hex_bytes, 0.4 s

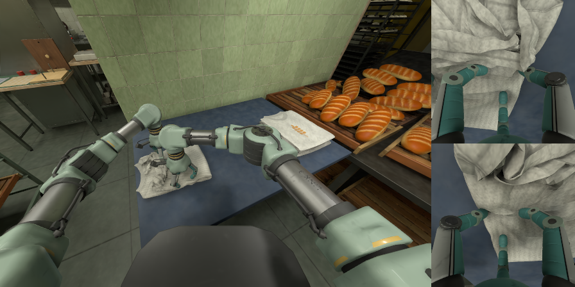R -144 539 366, 0 100 1, 33 -1 95, 62, tips 0 -39 147, 34 20 147, -34 20 146. L -259 538 504, 0 100 0, -94 0 33, 62, tips 0 39 147, 33 -20 146, -35 -20 146. Base. Head 0 42. Camera 564, 0 67 74, 100 0 0

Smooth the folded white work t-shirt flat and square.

70D7708008008008008F68008008008008008008008008008906F67F78008008008DE800800800800800800818803807800800800800800
